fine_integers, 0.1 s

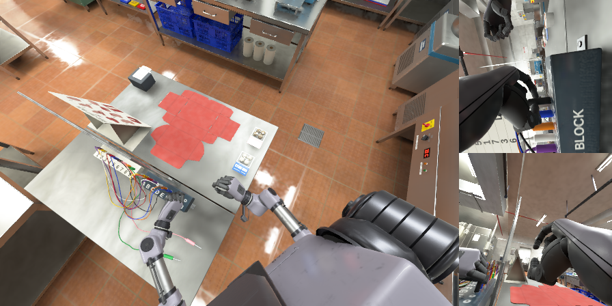R 333 -34 175, 73 63 -28, 44 -10 89, 8, tips 15 30 108, 22 63 109, 5 43 74, -11 40 66, -27 38 60. L 436 146 87, 89 -18 -42, 7 96 -26, 3, tips 13 -33 108, 22 -58 110, 5 -45 62, -12 -43 56, -28 -41 51. Base. Head -34 69. Camera 206 -32 860, 30 -20 -93, -57 -82 0
33347,-3448,17485,13348,18854,16755,804,1525,3021,10813,2234,6302,10941,500,4348,7428,-1130,3999,6600,-2704,3758,5960,43645,14587,8655,-874,20205,-3111,305,1349,-3345,10778,2188,-5815,10954,500,-4485,6248,-1178,-4296,5587,-2790,-4090,5082,0,0,0,-6007,12010

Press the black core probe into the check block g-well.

33330,-3449,17484,13351,18854,16754,819,1506,3012,10775,2210,6314,10946,500,4348,7437,-1157,4076,6558,-2749,3831,5899,42707,14987,9155,-874,20205,-3111,328,1344,-3284,10692,2182,-5855,10859,500,-4483,6257,-1180,-4293,5595,-2791,-4087,5088,19,15,-1,-5998,12008
